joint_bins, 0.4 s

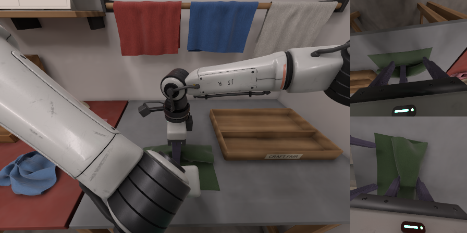R joints 110 9 -111 85 -69 74 -20, 462 -4 19, 1 0 -100, 100 1 1, 48. L joints 130 7 -112 133 -98 69 -51, 357 26 51, 52 1 -85, -5 100 -1, 99. Torso joints 208. Base. Camera 157 0 412, 80 0 -60, 0 -100 0

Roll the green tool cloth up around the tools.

128 128 128 128 128 128 128 95 114 105 119 109 114 125 130 198 128 128 128 128
